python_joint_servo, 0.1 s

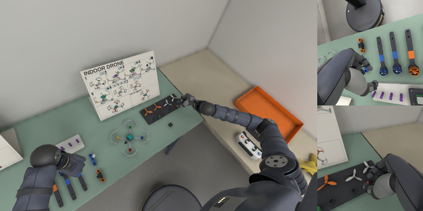R joints 28 61 -42 113 22 -62 107, 574 -320 72, 41 36 -84, 70 -72 3, 6, tips 15 32 124, 15 62 125, 6 44 74, -10 40 66, -21 39 59. L joints 85 55 -87 86 94 -83 -125, 578 329 122, 56 12 -82, 72 42 55, 16, tips 15 -25 124, 15 -69 126, 7 -43 74, -10 -40 66, -21 -39 59. Torso joints 719. Base. Camera 303 214 845, 35 -44 -83, -61 -78 16
right.servo_j([0.493, 1.072, -0.725, 1.977, 0.383, -1.084, 1.863])
right.gripper.move(0.006)
right.move_thumb(0.015, 0.032, 0.124)
right.move_index(0.015, 0.062, 0.125)
right.move_middle(0.006, 0.044, 0.074)
right.move_ring(-0.010, 0.040, 0.066)
right.move_little(-0.021, 0.039, 0.059)
left.servo_j([1.477, 0.953, -1.517, 1.506, 1.649, -1.453, -2.176])
left.gripper.move(0.016)
left.move_thumb(0.015, -0.025, 0.124)
left.move_index(0.015, -0.069, 0.126)
left.move_middle(0.007, -0.043, 0.074)
left.move_ring(-0.010, -0.040, 0.066)
left.move_little(-0.021, -0.039, 0.059)
torso.move(0.719)
base.move(0.000, 0.000, 0.000)

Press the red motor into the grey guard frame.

right.servo_j([0.492, 1.057, -0.730, 1.939, 0.375, -1.058, 1.852])
right.move_ring(-0.010, 0.040, 0.065)
left.servo_j([1.477, 0.951, -1.517, 1.505, 1.649, -1.453, -2.176])
left.gripper.move(0.015)
left.move_index(0.015, -0.068, 0.126)
left.move_ring(-0.010, -0.041, 0.066)
